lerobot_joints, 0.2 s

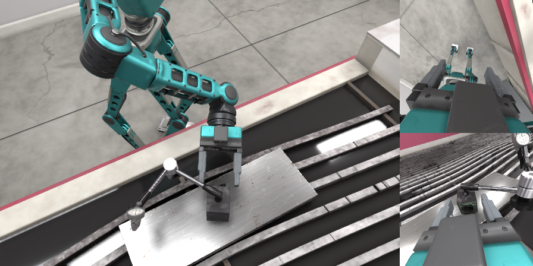R joints 95 60 -130 91 -156 92 -52, 480 -578 81, 23 -93 -28, -97 -24 1, 68. L joints 110 10 -79 97 -69 101 -89, 346 -29 272, 0 0 -100, 0 -100 0, 94. Torso joints 191. Camera 559 -883 711, -21 54 -82, 95 31 -4
{"right_j1.pos": 95.1, "right_j2.pos": 60.3, "right_j3.pos": -130.4, "right_j4.pos": 91.0, "right_j5.pos": -155.6, "right_j6.pos": 92.5, "right_j7.pos": -51.7, "right_grip.pos": 72, "left_j1.pos": 109.7, "left_j2.pos": 9.8, "left_j3.pos": -78.7, "left_j4.pos": 97.0, "left_j5.pos": -68.5, "left_j6.pos": 101.4, "left_j7.pos": -88.6, "left_grip.pos": 100, "t1.pos": 191.0}

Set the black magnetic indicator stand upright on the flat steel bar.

{"right_j1.pos": 96.7, "right_j2.pos": 59.9, "right_j3.pos": -129.3, "right_j4.pos": 97.2, "right_j5.pos": -154.5, "right_j6.pos": 99.0, "right_j7.pos": -51.4, "right_grip.pos": 72, "left_j1.pos": 109.7, "left_j2.pos": 9.8, "left_j3.pos": -78.7, "left_j4.pos": 97.0, "left_j5.pos": -68.5, "left_j6.pos": 101.4, "left_j7.pos": -88.6, "left_grip.pos": 100, "t1.pos": 191.0}
